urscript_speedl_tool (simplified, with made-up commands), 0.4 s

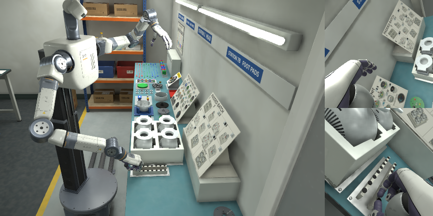R -116 894 948, 6 100 1, 96 -6 27, 0, tips 18 35 106, 19 56 108, 6 43 71, -10 41 63, -22 40 56. L -4 357 1564, 0 100 0, -81 0 59, 96, tips 15 21 118, 21 -114 119, 4 -115 121, -13 -115 117, -28 -113 96. Base. Camera 929, 2 47 88, 100 -4 0

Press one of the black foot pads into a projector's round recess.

right: speedl(in_tool([-0.002, 0.013, -0.179, 0.00, 0.00, 0.00]), a=5)
right: rq_move(255)
right: set_thumb([0.000, 0.000, 0.000])
right: set_index([0.000, 0.000, 0.000])
right: set_middle([0.000, 0.000, 0.000])
right: set_ring([0.000, 0.000, 0.000])
right: set_little([0.000, 0.000, 0.000])
left: speedl(in_tool([0.000, 0.000, 0.000, 0.00, 0.00, 0.00]), a=5)
left: rq_move(0)
left: set_thumb([0.000, 0.000, 0.000])
left: set_index([0.000, 0.000, 0.000])
left: set_middle([0.000, 0.000, 0.000])
left: set_ring([0.000, 0.000, 0.000])
left: set_little([0.000, 0.000, 0.000])
set_base([0.000, 0.000, 0.000])
